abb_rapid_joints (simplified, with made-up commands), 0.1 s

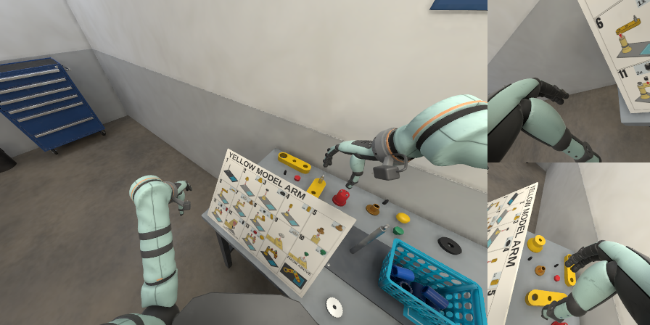R joints 66 91 -42 138 104 -81 72, 389 -222 335, 0 0 -100, 93 36 0, 62, tips 13 2 105, 18 75 106, 3 77 105. L joints 15 -9 9 125 34 -119 31, 435 221 126, 0 0 -100, -100 0 0, 81, tips 13 10 103, 18 -89 104, 3 -90 105. Torso joints 299. Base. Head 2 40. Camera 115 1 632, 72 2 -70, 3 -100 0
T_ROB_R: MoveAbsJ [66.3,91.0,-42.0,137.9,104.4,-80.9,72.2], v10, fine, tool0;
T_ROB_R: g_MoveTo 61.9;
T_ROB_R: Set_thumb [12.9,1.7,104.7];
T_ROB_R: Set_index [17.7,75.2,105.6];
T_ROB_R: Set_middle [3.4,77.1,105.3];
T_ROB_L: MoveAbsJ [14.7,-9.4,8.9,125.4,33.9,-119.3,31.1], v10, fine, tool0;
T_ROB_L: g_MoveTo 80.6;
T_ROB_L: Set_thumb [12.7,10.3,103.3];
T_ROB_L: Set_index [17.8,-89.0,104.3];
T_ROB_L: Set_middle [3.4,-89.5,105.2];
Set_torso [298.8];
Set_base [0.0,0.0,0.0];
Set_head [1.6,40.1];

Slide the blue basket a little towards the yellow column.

T_ROB_R: MoveAbsJ [55.7,108.8,-37.2,137.8,112.1,-62.1,47.2], v800, fine, tool0;
T_ROB_R: g_MoveTo 41.5;
T_ROB_R: Set_thumb [12.9,12.7,104.7];
T_ROB_R: Set_index [17.7,64.2,105.6];
T_ROB_R: Set_middle [3.4,65.1,105.3];
T_ROB_L: MoveAbsJ [14.7,-9.3,9.0,125.1,33.9,-119.1,31.0], v20, fine, tool0;
